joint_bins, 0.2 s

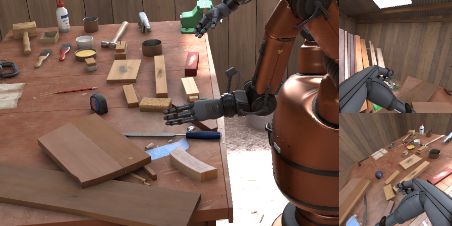R joints 40 -1 -1 135 81 26 -40, 391 -324 289, 48 72 -50, 59 -68 -43, 81, tips 13 -10 103, 18 88 104, 3 89 105, -11 90 102. L joints 11 24 -10 144 -16 -71 51, 486 241 279, 78 -50 -39, -61 -75 -25, 81, tips 13 10 103, 18 -88 104, 3 -89 105, -11 -90 102. Torso joints 238. Camera 461 1541 985, 3 -88 -48, -100 -1 -6

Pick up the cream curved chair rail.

125 132 130 126 129 127 123 241 128 131 129 128 123 129 128 125 128 128 125 128 128 128 127 122 125 137 128 241 128 125 129 128 133 129 128 131 128 128 131 128 128
